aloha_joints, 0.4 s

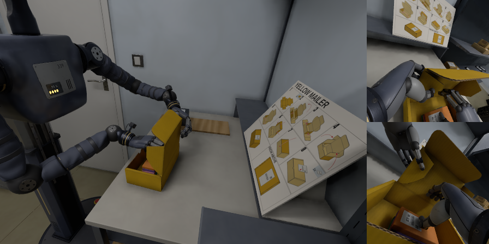R joints 7 0 -60 99 -65 -66 71, 474 73 84, 66 -1 -75, 75 -1 66, 61, tips 16 9 121, 21 85 126, 4 86 125, -13 85 122, -27 88 109. L joints 18 51 -29 106 85 -36 37, 524 152 165, -4 -86 -50, -100 2 4, 30, tips 15 -26 123, 21 -70 125, 4 -72 125, -13 -68 122, -27 -70 109. Torso joints 778. Base. Camera 702 -480 564, -21 86 -47, 97 26 4
[0.316, 0.889, -0.507, 1.855, 1.484, -0.624, 0.645, 0.32, 0.015, -0.026, 0.123, 0.021, -0.070, 0.125, 0.004, -0.072, 0.125, -0.013, -0.068, 0.122, -0.027, -0.070, 0.109, 0.115, -0.002, -1.047, 1.734, -1.135, -1.153, 1.231, 0.64, 0.016, 0.009, 0.121, 0.021, 0.085, 0.126, 0.004, 0.086, 0.125, -0.013, 0.085, 0.122, -0.027, 0.088, 0.109, 0.778, 0.000, 0.000, 0.000]

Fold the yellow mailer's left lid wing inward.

[0.324, 0.881, -0.511, 1.846, 1.479, -0.626, 0.648, 0.24, 0.015, -0.029, 0.123, 0.021, -0.066, 0.125, 0.004, -0.069, 0.125, -0.013, -0.065, 0.122, -0.027, -0.067, 0.109, 0.116, 0.002, -1.046, 1.720, -1.137, -1.148, 1.243, 0.77, 0.015, -0.003, 0.121, 0.021, 0.085, 0.126, 0.004, 0.086, 0.125, -0.013, 0.085, 0.122, -0.027, 0.088, 0.109, 0.778, 0.000, 0.000, 0.000]
